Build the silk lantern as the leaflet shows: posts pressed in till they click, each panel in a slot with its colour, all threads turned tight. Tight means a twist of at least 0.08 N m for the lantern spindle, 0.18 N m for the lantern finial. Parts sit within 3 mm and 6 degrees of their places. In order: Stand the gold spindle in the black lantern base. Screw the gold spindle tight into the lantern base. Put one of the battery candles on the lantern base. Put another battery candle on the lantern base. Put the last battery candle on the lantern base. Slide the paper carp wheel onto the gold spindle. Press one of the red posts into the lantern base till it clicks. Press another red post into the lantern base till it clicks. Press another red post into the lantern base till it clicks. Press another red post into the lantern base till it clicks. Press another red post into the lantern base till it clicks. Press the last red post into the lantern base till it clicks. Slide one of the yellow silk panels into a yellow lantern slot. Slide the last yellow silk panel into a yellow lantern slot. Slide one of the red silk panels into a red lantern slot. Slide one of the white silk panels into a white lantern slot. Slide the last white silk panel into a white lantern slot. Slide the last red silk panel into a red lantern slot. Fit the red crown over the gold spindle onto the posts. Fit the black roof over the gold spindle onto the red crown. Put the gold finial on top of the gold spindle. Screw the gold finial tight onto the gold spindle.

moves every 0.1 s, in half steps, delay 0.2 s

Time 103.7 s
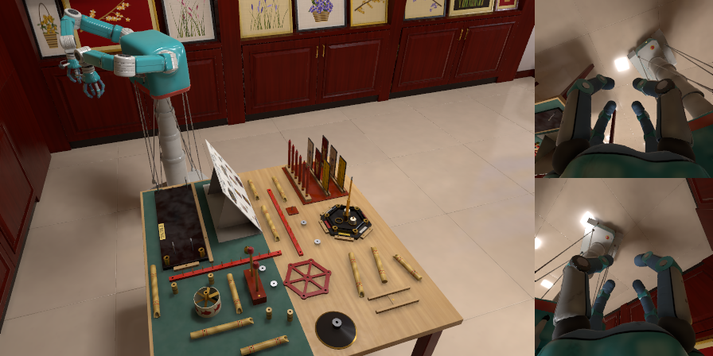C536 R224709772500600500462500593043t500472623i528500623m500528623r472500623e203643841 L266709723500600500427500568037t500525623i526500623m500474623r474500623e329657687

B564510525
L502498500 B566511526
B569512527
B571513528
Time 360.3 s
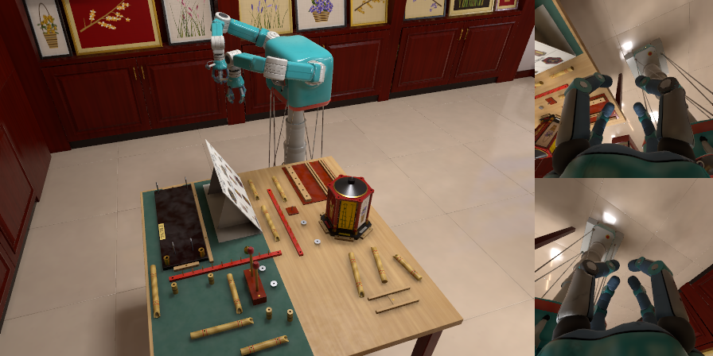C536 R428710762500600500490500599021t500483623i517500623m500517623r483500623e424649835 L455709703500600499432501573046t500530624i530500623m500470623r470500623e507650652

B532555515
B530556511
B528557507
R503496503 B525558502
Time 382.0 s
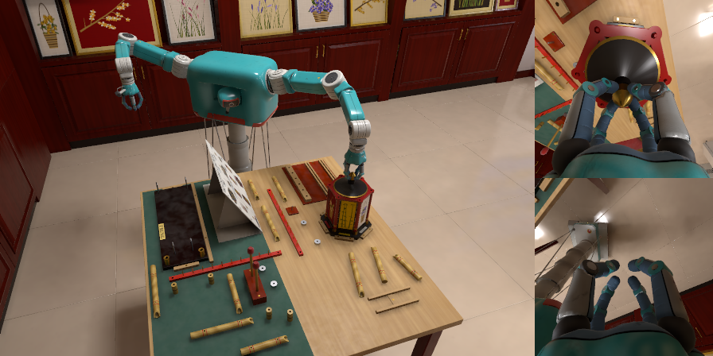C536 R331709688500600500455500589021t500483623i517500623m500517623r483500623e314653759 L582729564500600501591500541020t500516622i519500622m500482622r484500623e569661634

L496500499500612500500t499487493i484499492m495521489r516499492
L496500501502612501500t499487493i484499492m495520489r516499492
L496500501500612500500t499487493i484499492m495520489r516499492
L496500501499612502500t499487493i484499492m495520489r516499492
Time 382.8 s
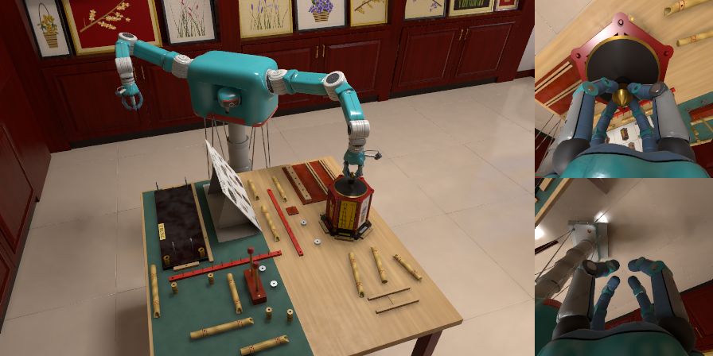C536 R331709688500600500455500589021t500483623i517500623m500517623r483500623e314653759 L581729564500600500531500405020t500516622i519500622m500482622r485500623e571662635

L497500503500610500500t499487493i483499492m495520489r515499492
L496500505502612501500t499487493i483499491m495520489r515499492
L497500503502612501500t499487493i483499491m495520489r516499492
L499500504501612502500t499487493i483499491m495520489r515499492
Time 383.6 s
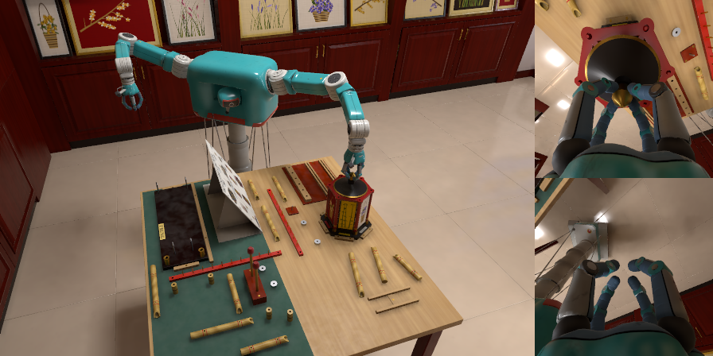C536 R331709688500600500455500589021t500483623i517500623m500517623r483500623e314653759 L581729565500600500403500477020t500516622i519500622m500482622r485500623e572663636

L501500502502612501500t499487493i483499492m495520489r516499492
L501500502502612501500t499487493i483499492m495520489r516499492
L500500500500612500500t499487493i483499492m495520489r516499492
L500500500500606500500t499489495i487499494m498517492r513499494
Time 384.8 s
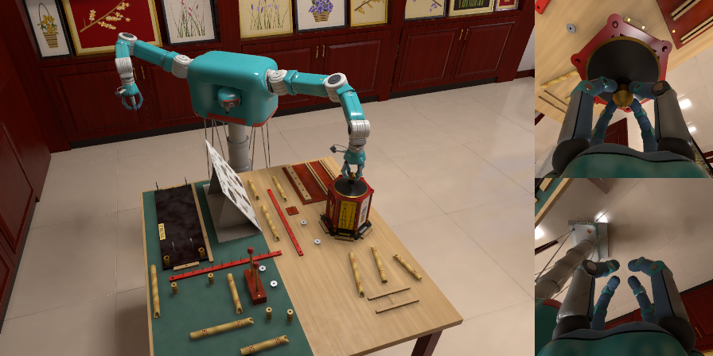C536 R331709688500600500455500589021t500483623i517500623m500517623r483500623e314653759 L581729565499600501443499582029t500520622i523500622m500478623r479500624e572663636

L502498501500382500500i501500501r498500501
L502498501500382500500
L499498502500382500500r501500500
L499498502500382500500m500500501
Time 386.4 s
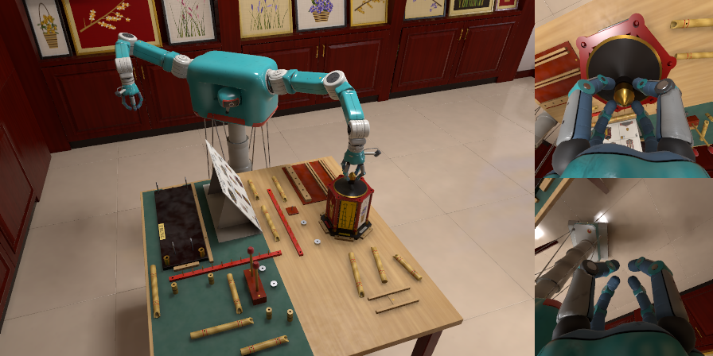C536 R331709688500600500455500589021t500483623i517500623m500517623r483500623e314653759 L581729564500600500576500436037t500525623i525500623m500475624r475500623e571662635

L500496500500382500500
L501498502502382501500
L502498501502382501500
L502498501500382500500t500496500i496500500m500504500r503500500
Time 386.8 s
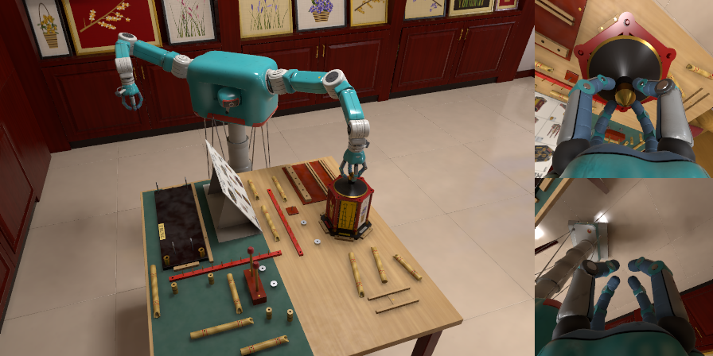C536 R331709688500600500455500589021t500483623i517500623m500517623r483500623e314653759 L581729564500600500596500528037t500525623i525500623m500475624r475500623e570660635

L499498502500382500500t500495500i494500500m500506500r504500500
L499498502500388500500t500495500m500506500r504500501
L500498500500424500500t500495500i494500500m500506500r504500501e494492498
L500498500500466500500t500495500i494500500m500506500r505500500
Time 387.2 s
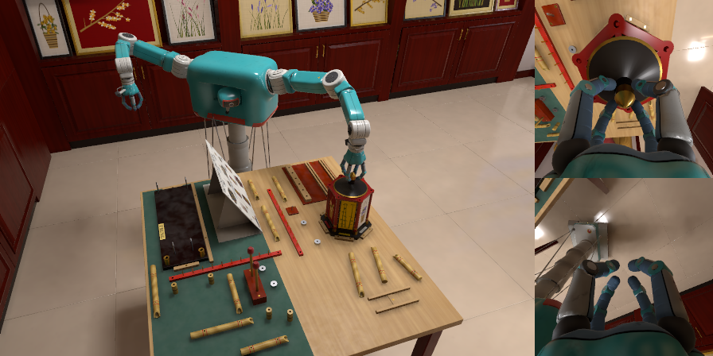C536 R331709688500600500455500589021t500483623i517500623m500517623r483500623e314653759 L581729565499600501539500592029t500521623i521500624m500479624r477500623e570660635

L501496502500490500500t500498499i494500499m500501499r501500499
L501498502t500498499i498500499m500504499r504500499
Lt500493497i491500496m500511495r511500496
Lt500488495i485500492m500519491r519500492
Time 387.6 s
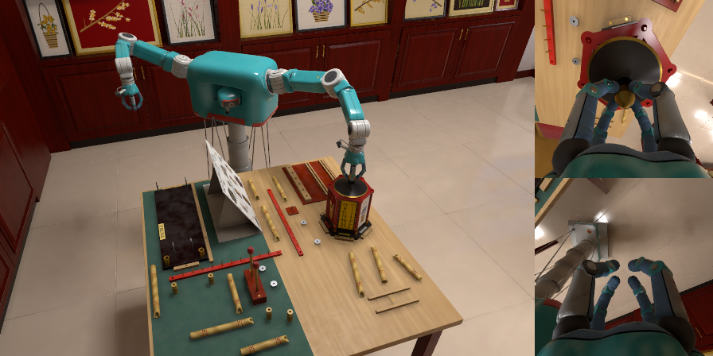C536 R331709688500600500455500589021t500483623i517500623m500517623r483500623e314653759 L581729564499600500515500599025t500519624i517500624m500481624r478500624e569659634

L501498502500504500500t500489495m500517491r517500492
L501496502500544500500r517500492
L501496502500590500500m500517492
L502496501500614500500t500489495i486500493r518500492
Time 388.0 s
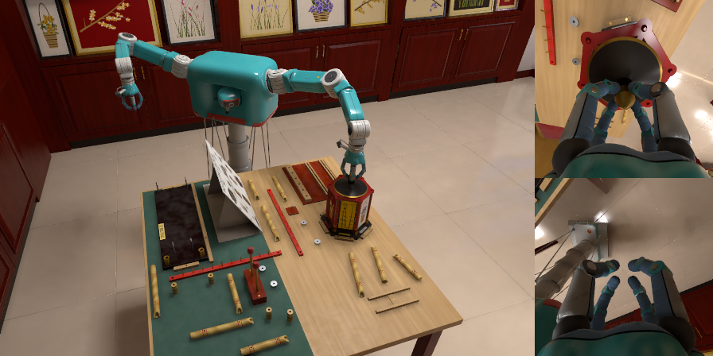C536 R331709688500600500455500589021t500483623i517500623m500517623r483500623e314653759 L581729564499600500520500598022t500518623i516500623m500483624r480500624e569659634

L500496500500618500500i485500492m500517491r518500491
L500496500498620499500m500518491
L500496500498620501500t500487494i483500491m500520490r520500490
L500496500499620502500t500486493i481500490m500521489r522500489
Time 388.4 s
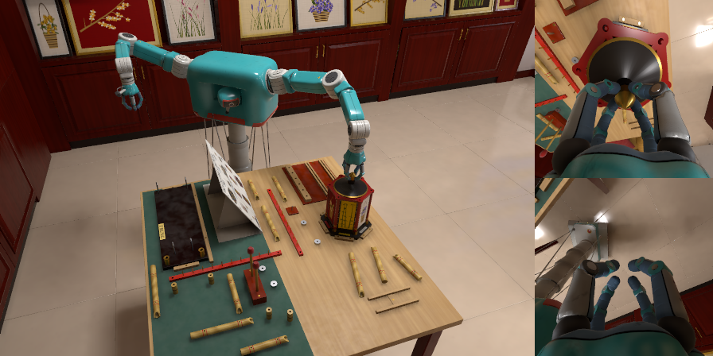C536 R331709688500600500455500589021t500483623i517500623m500517623r483500623e314653759 L581729565500600501586500551022t500518623i516500623m500483623r480500624e570661635

L498496499500620500500
L498496499500620500500e498498499
L496496499500620500500
L496496499498620501500
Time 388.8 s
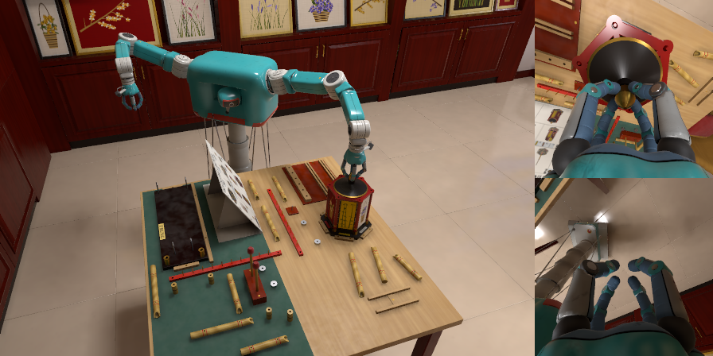C536 R331709688500600500455500589021t500483623i517500623m500517623r483500623e314653759 L582729565500600501597500475021t500518623i516500623m500483623r480500624e571662635

L496496499499620502500
L494496498500620500500
L494496500500620500500
L494496500499620502500
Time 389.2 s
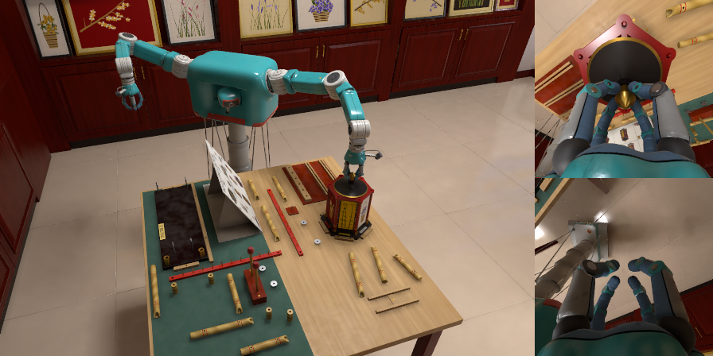C536 R331709688500600500455500589021t500483623i517500623m500517623r483500623e314653759 L582729565500600500531500405021t500518623i516500623m500483623r480500624e571662635

L493496502499620502500
L493496502500620500500e500498500
L495496503500620500500
L495496503502620501500
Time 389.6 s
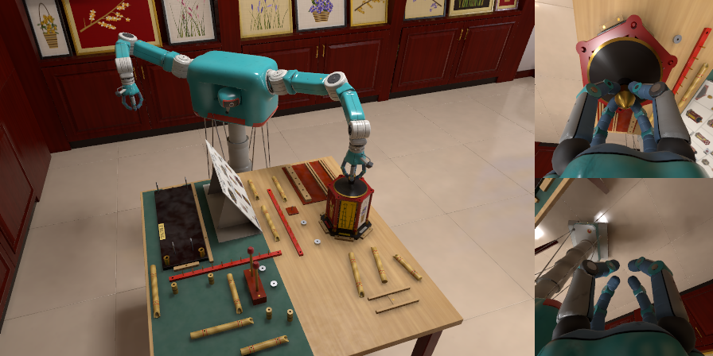C536 R331709688500600500455500589021t500483623i517500623m500517623r483500623e314653759 L582729564500600499446500416021t500518623i516500623m500483624r480500623e572663636

L496496505502620501500
L496496505499620502500m499521488
L496496505499620502500
L498496506500620500500
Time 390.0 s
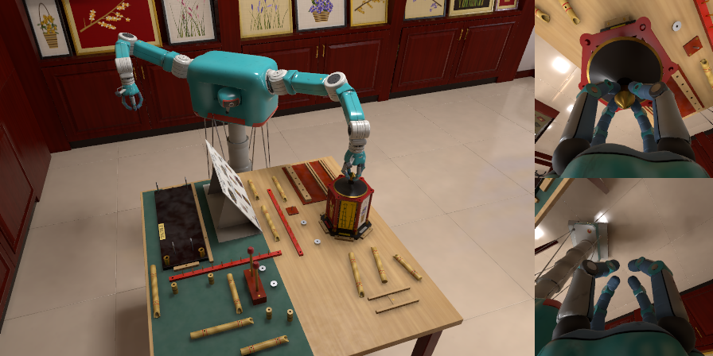C536 R331709688500600500455500589021t500483623i517500623m500517623r483500623e314653759 L582730564500600500401500489021t500518623i516500623m500483624r480500623e572664636

L499496504502618501500e495498496
L499496504502618501500
L499496504500614500500t500488494i485500492m499517491r517500491
L501496504500574500500t500495498i494500497m500507497r507500497
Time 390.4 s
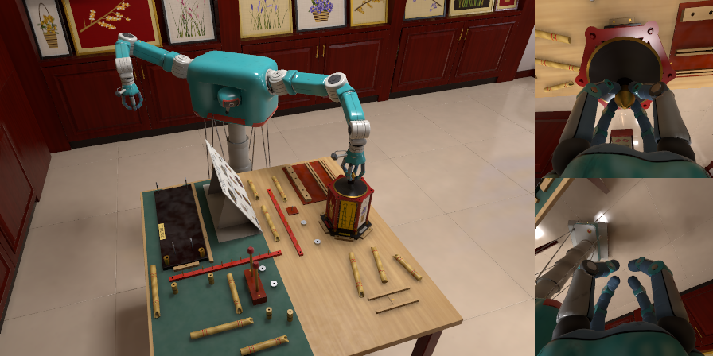C536 R331709688500600500455500589021t500483623i517500623m500517623r483500623e314653759 L581730564499600500429499570021t500518623i516500623m500483624r480500624e571664635

Lt500501500i501500500m500499500r500500499
L501494502500500500500t500502500i502500500m500498500r499500500
L501494502500490500500t500503500i503500500m500497500r498500500
L501496502500452500500t500504500i504500500m500497500r497500500
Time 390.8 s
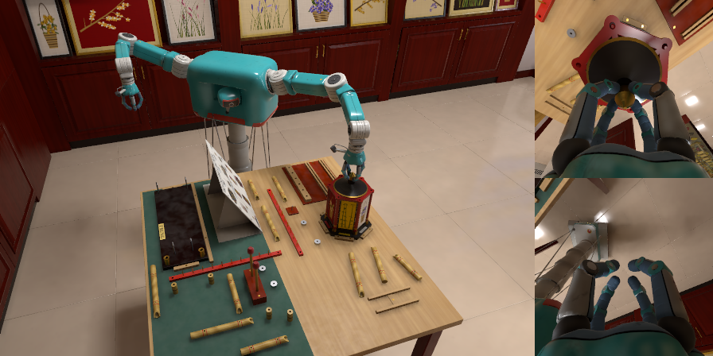C536 R331709688500600500455500589021t500483623i517500623m500517623r483500623e314653759 L581730564499600501466499594023t500518624i517500623m500482624r479500624e572664636

L501498502500410500500t500505500i507500500m500493499r495500500
L499498502500388500500r497500500
L500498500500382500500m500497500
L500498500500382500500m500499500
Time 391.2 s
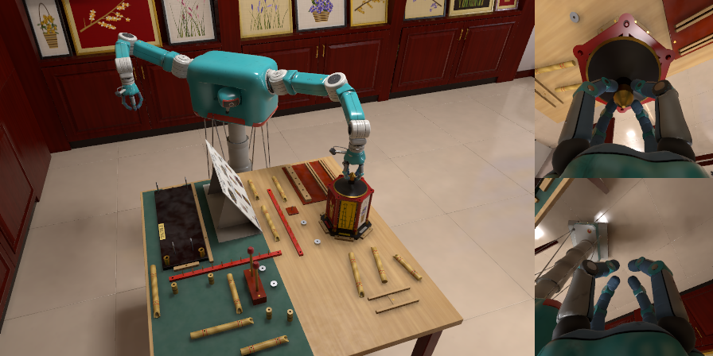C536 R331709688500600500455500589021t500483623i517500623m500517623r483500623e314653759 L581729565499600500427499569034t500524624i522500623m500476624r475500624e572664636

L499498502500382500500m500501500
L499498502500382500500e498492499
L500498500500382500500
L500496500500382500500
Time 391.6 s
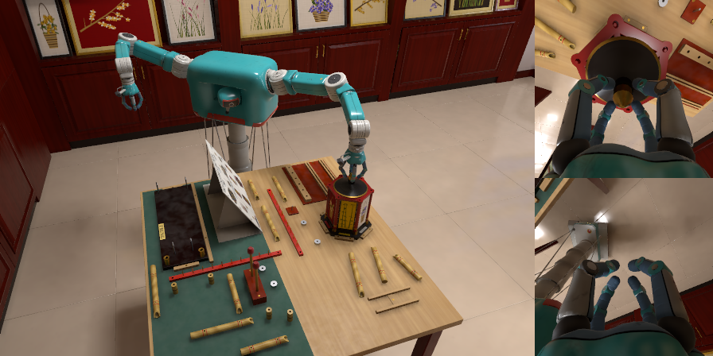C536 R331709688500600500455500589021t500483623i517500623m500517623r483500623e314653759 L581729565499600500401499487037t500525624i525500624m500474623r474500624e572663636

L501498502500382500500
L501498502501382498500
L499498502500384500500
L500498500500384500500e495494496
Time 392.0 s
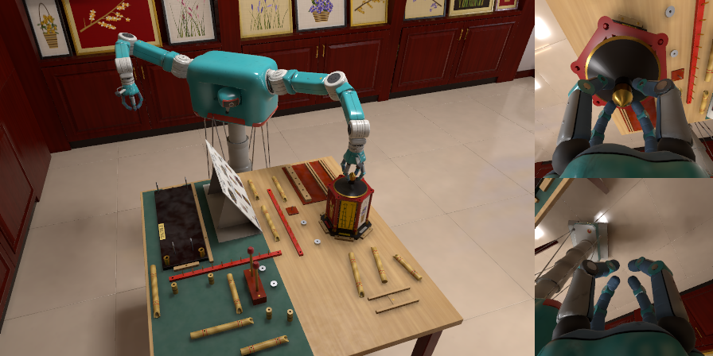C536 R331709688500600500455500589021t500483623i517500623m500517623r483500623e314653759 L581729565500600500447499415037t500525624i525500624m500475623r474500624e572663636

L502498501500382500500
L500496500500382500500
L499498502500382500500
L499498502500382500500
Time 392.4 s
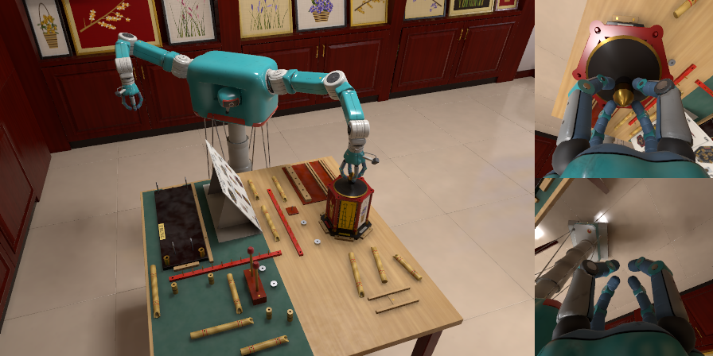C536 R331709688500600500455500589021t500483623i517500623m500517623r483500623e314653759 L581729564500600500531500405037t500525624i525500624m500475623r474500624e571662636

L501498502500382500500
L502498501502382501500
L500498500502382501500e491494495
L499498502500382500500
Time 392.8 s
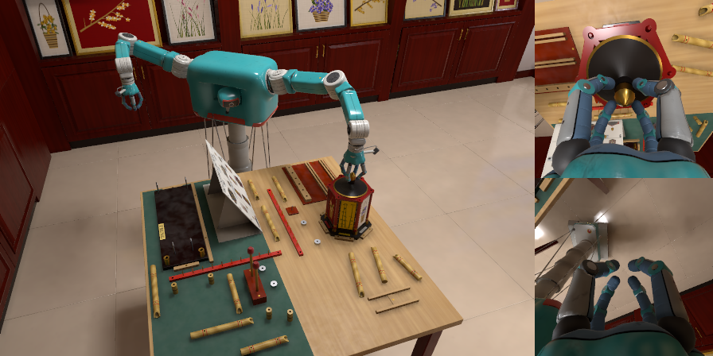C536 R331709688500600500455500589021t500483623i517500623m500517623r483500623e314653759 L581729565500600500593500463037t500525624i525500624m500475623r474500624e571662635

L499496502500382500500
L501496502500382500500
L502498501500382500500t500496500i496500500m500504500r505500500
L502498501500382500500t500494500i494500500m500506500r507500500
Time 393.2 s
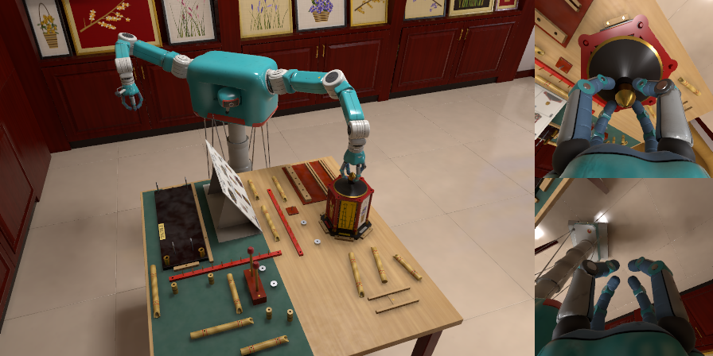C536 R331709688500600500455500589021t500483623i517500623m500517623r483500623e314653759 L581729565500600501592500539037t500525624i525500624m500475623r474500624e570661635

L500498500500388500500t500494500
L499498502500424500500t500494499i494500499m500506499r507500499e495492496
L499498502500466500500t500494500i494500500m500506500r502500499
L499496502500490500500t500499500i494500500m500501500
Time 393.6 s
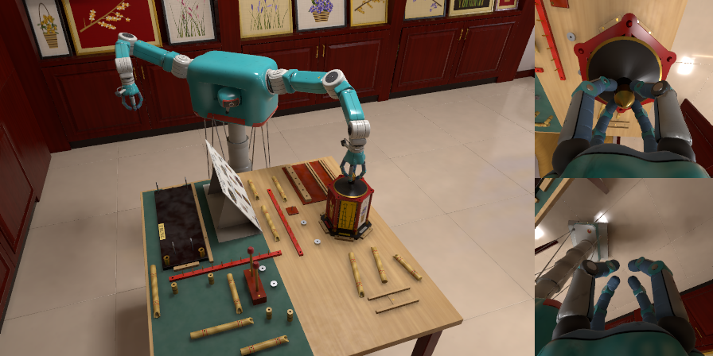C536 R331709688500600500455500589021t500483623i517500623m500517623r483500623e314653759 L581729564500600500530500595027t500520624i521500624m500479624r479500624e570660635

Lt500498499i497500499m500503499r505500498
Lt500493496i491500495m500511495r513500495
Lt500489494i487500492m500516492r518500492
L500496500500506500500
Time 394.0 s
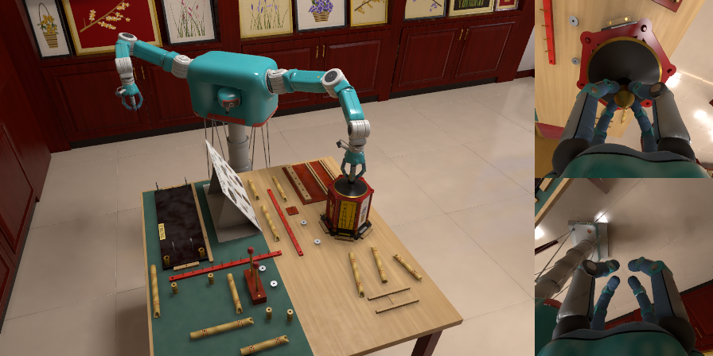C536 R331709688500600500455500589021t500483623i517500623m500517623r483500623e314653759 L581729565499600500515500599024t500518624i517500624m500480624r480500624e569659635

L500496500500544500500r516500493
L499496502500590500500t500491496
L499496502500614500500
L500496500500618500500
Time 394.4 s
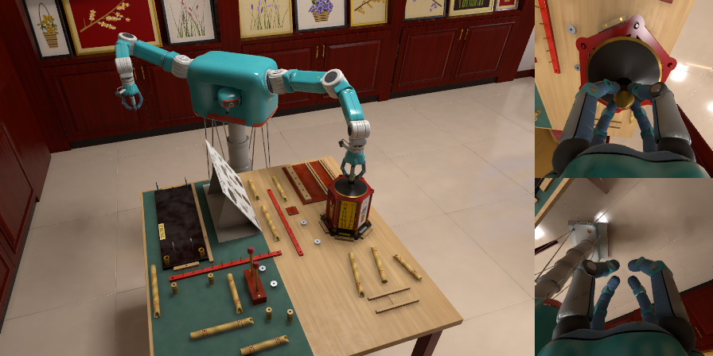C536 R331709688500600500455500589021t500483623i517500623m500517623r483500623e314653759 L581729564500600501537500593021t500517623i516500623m500482623r482500623e569660634

L498496499499620502500
L498496501499620502500t500489495i486500493m499516492r517500492
L498496501500620500500t500487494i484500492m499518491r519500491
L498496501500620500500t500486493i482500490m499520489r521500489
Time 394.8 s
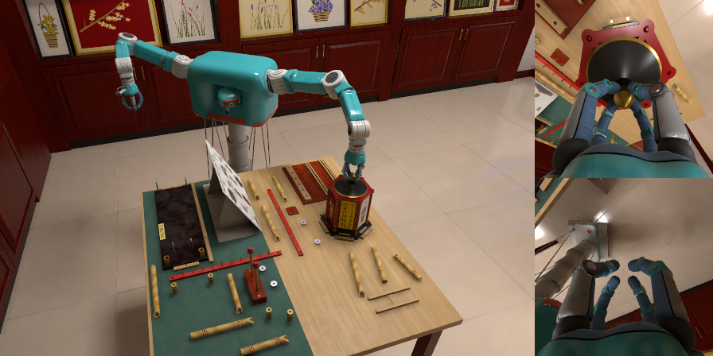C536 R331709688500600500455500589021t500483623i517500623m500517623r483500623e314653759 L582730565500600501598500520021t500517623i517500623m500482623r482500623e570661635

L498496501500620500500m499520489
L498496501500620500500m499519489e500498500
L496496501499620502500m499519490
L496496501499620502500
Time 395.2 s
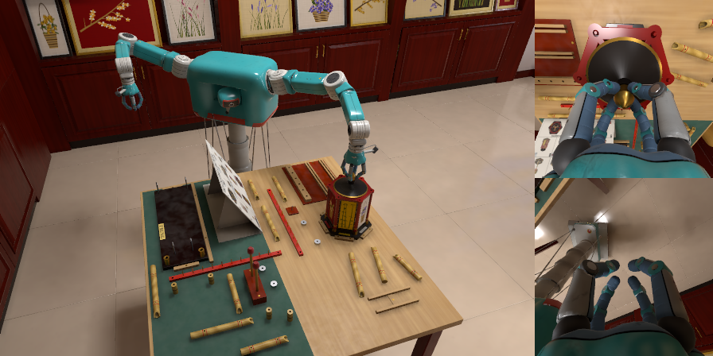C536 R331709688500600500455500589021t500483623i517500623m500517623r483500623e314653759 L582730564500600500577500436021t500516623i516500623m500482623r482500623e571662635

L497496503500618500500
L497496503500618500500
L497496503500620500500
L497494503500620500500
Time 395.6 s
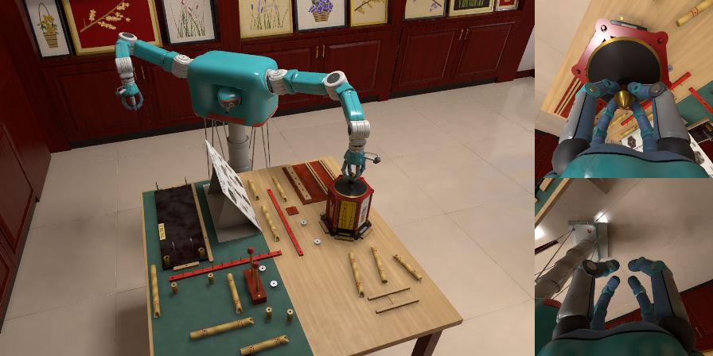C536 R331709688500600500455500589021t500483623i517500623m500517623r483500623e314653759 L582730564500600500510500401021t500517623i517500623m500482623r482500623e571662636

L497494503500620500500e500498500
L497496503500620500500
L497494503500620500500
L499494504500620500500
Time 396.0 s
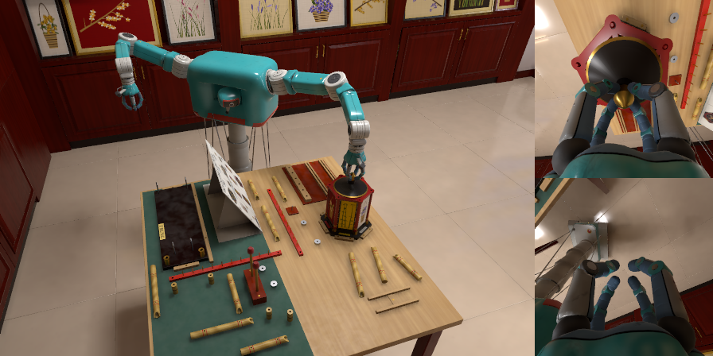C536 R331709688500600500455500589021t500483623i517500623m500517623r483500623e314653759 L581730564500600500421500438021t500516623i517500623m500482623r482500623e572663636

L499496504500620500500
L499494504500620500500t500489494i485500492m499517491r517500491
L499494502502618501500t500490495i487500494m499515493r515500493
L499494502500618500500t500489494i485500492m499517491r517500491e497498495
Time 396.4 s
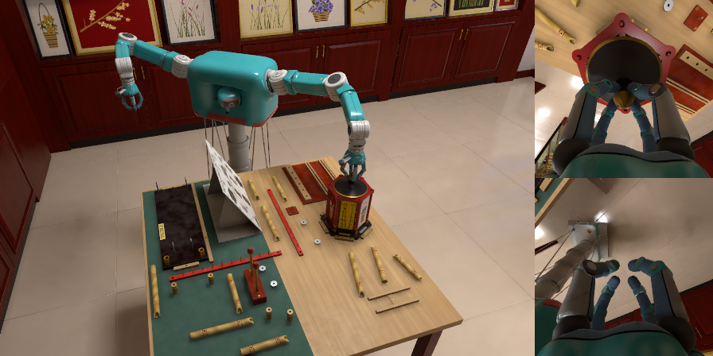C536 R331709688500600500455500589021t500483623i517500623m500517623r483500623e314653759 L581730564499600500403500523021t500516623i517500623m500482623r482500623e572664636

L499494502500620500500t500490495i488500494m499514493r515500493
L499494502500614500500t500492497i490500496m499512495r512500495
L499496502500574500500t500497498i496500498m500505498r505500498
Lt500501500i501500500m500499500r499500500
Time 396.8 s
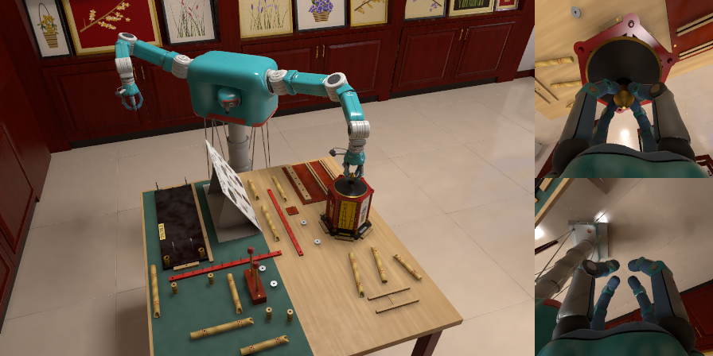C536 R331709688500600500455500589021t500483623i517500623m500517623r483500623e314653759 L581730564500600501455499589021t500517623i517500623m500482623r482500624e572664636

L499496502500500500500t500502500i502500500m500498500r498500500
L499496502500490500500t500503500i503500500m500497500r497500500
L500496500500452500500t500504500i504500500m500497500r497500500
L502496501500410500500t500506500i506500500m500495500r495500500
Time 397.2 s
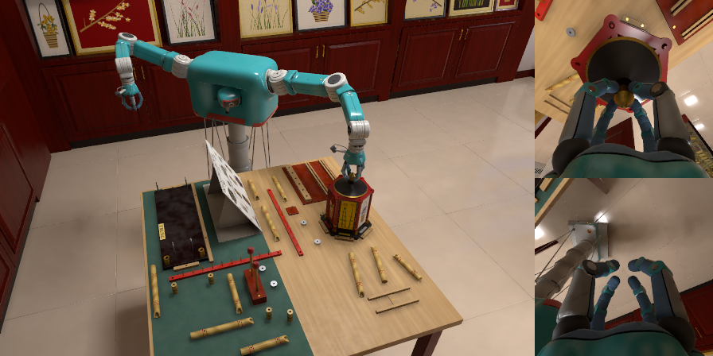C536 R331709688500600500455500589021t500483623i517500623m500517623r483500623e314653759 L581730565500600501463499593026t500519623i519500623m500479624r479500624e572664636

L501498502500388500500m500496500r496500499
L501498502500382500500
L499498502500382500500
L499498502500382500500i501500500e498492501
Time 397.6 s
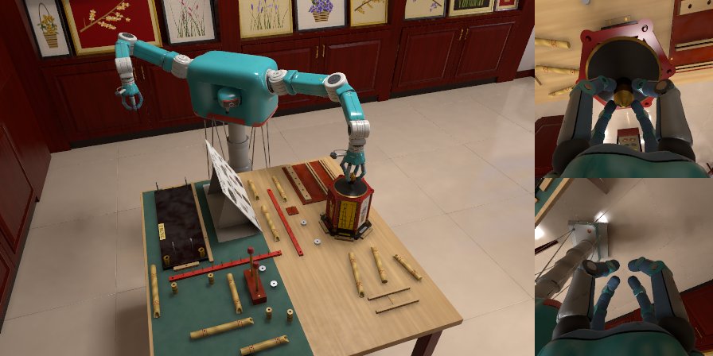C536 R331709688500600500455500589021t500483623i517500623m500517623r483500623e314653759 L581729565499600501409499541036t500525623i524500623m500475624r475500623e572664636

L500498500500382500500
L500498500500382500500
L501498502500382500500
L501498502500382500500
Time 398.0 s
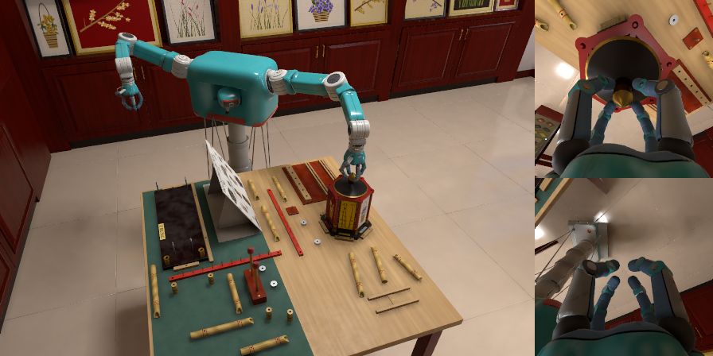C536 R331709688500600500455500589021t500483623i517500623m500517623r483500623e314653759 L581729564499600500406499466037t500525623i525500623m500474624r474500623e571663636

L499498502500382500500
L500498500501382498500
L500496500501382498500e495492496
L499498502500382500500
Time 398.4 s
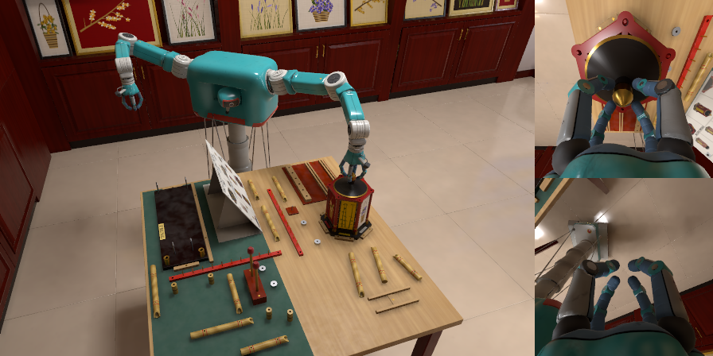C536 R331709688500600500455500589021t500483623i517500623m500517623r483500623e314653759 L581730565499600500466500406037t500525623i525500623m500474624r474500623e572663636

L499498502500384500500
L501498502500382500500
L502496501500382500500
L502498501500382500500
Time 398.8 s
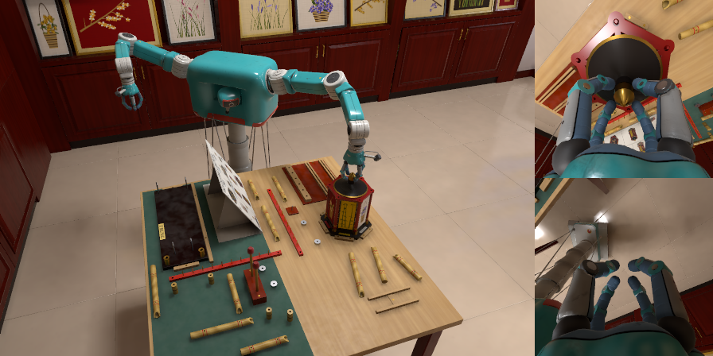C536 R331709688500600500455500589021t500483623i517500623m500517623r483500623e314653759 L581730565500600500551500414037t500525623i525500623m500474624r474500623e571662635

L500498500500382500500e493492496
L499498502500382500500
L499496502500382500500
L501498502502382501500
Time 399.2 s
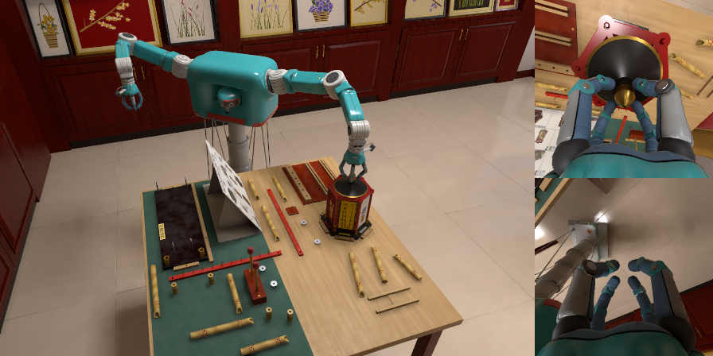C536 R331709688500600500455500589021t500483623i517500623m500517623r483500623e314653759 L581729564500600500600500496037t500525623i525500623m500474624r474500623e570661635

L502498501502382501500
L502498501500384500500t500496500i497500500m500504500r503500500
L500498500500384500500t500495500i495500500m500506500r504500500
L499498502500388500500t500495500m500506500r504500500
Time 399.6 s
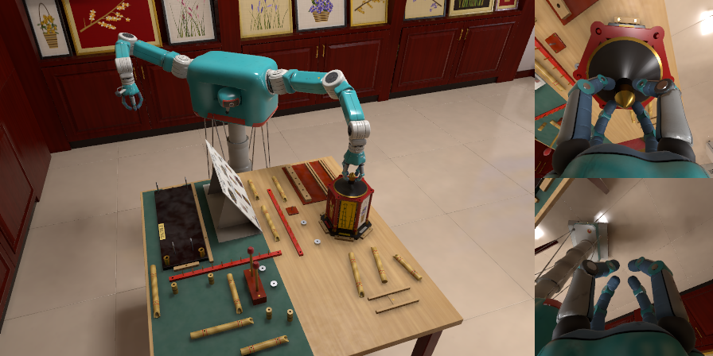C536 R331709688500600500455500589021t500483623i517500623m500517623r483500623e314653759 L581730564499600501567500574036t500524623i525500623m500475624r475500623e570660635

L499496502500422500500t500495500i495500500m500506499r505500500
L501496502500464500500t500495500i495500500m500506499r505500500
Lt500495500i495500500m500506500r505500500
L500498500500498500500t500500499i495500500m500501500r499500500
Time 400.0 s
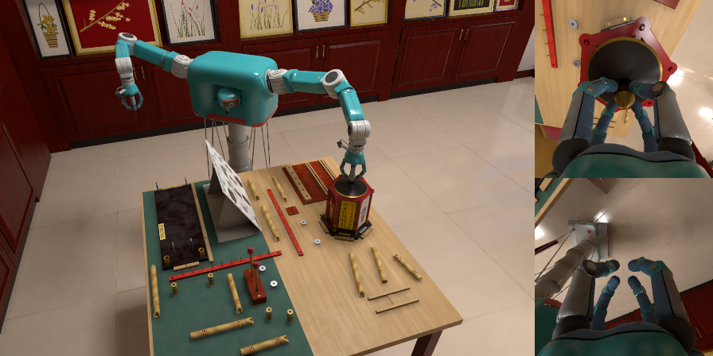C536 R331709688500600500455500589021t500483623i517500623m500517623r483500623e314653759 L581729565499600500516500599024t500518624i519500623m500481623r479500623e570660635

Li495500500r499500500
Lt500493497i494500497m500509496r508500497
Lt500488495i489500494m500515493r516500493
Lt500487495i487500492m500517492r517500492
Li487500493r516500493
